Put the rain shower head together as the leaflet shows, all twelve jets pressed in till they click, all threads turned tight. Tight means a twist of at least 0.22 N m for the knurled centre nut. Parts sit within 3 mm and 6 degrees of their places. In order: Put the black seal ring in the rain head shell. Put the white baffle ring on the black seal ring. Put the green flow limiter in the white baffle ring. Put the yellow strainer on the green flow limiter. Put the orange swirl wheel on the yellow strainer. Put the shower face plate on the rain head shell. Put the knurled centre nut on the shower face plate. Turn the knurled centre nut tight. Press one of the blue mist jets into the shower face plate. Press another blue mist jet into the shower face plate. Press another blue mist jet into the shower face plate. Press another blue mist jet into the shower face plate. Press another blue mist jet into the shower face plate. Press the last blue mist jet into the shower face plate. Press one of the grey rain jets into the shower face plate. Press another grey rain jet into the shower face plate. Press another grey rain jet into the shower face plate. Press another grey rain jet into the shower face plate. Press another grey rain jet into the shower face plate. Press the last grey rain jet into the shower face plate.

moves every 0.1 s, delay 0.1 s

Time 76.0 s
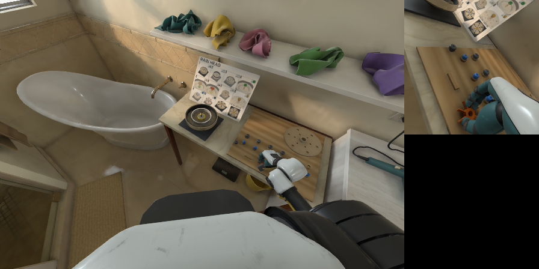C556 R576671314500600500501500600017t515528624i523559625m506561624r490540562l479539556e590610212 E494556

R497495503t501515496r500500497l500500498
R493487506500499500500
R484482514500496500500r500501497l500501498
R474484524500492500500
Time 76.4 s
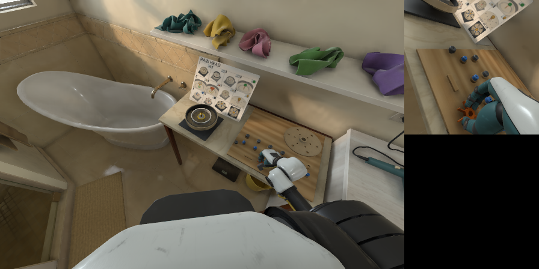C556 R575668315500600500500500600017t515528624i523559625m506561624r491540559l479539554e590611213 E494556

R464486533500490500500
R459486537499489500500r499501499l500501499
R456485540499488500500
R456485540500487500500
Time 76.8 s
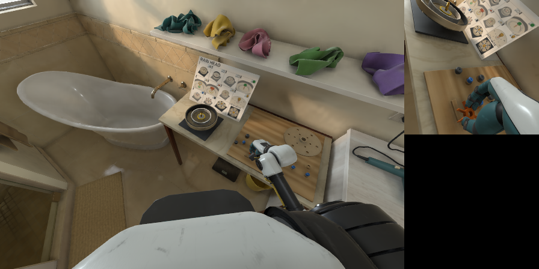C556 R561662328500600500486500599017t515528624i523559625m506561624r490541557l479541552e569627229 E494556

R456485540500487500500r500501499l500501499
R456484539500488500500
R456484539500488500500
R456484539500488500500
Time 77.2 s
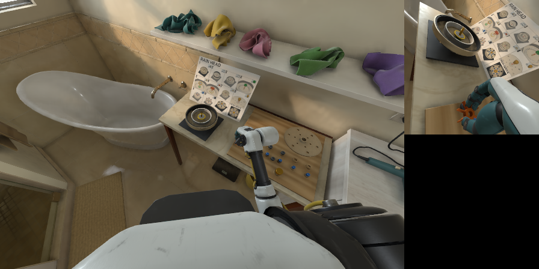C556 R543657345500600500469500595017t515528624i523559625m506561624r490542556l478542551e547631249 E494556

R457485539501488500500
R456485539501489500500
R456485539500489500500
R456486539500489500500
